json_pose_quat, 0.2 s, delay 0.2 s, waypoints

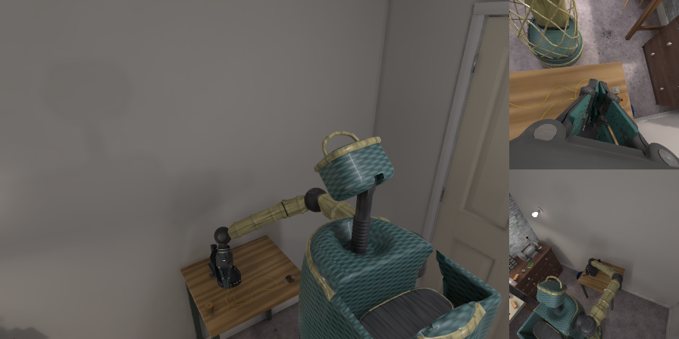R 632 232 143, -46 17 -87, 35 94 1, 1. Camera -469 522 1313, 82 -35 -45, -42 -91 -5
{"arm": {"position": [0.632, 0.232, 0.143], "rotation": [0.248, -0.169, -0.953, -0.048], "gripper": 0.001}}

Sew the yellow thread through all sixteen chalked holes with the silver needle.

{"arm": {"position": [0.607, 0.241, 0.131], "rotation": [0.228, -0.171, -0.958, -0.040], "gripper": 0.000}}
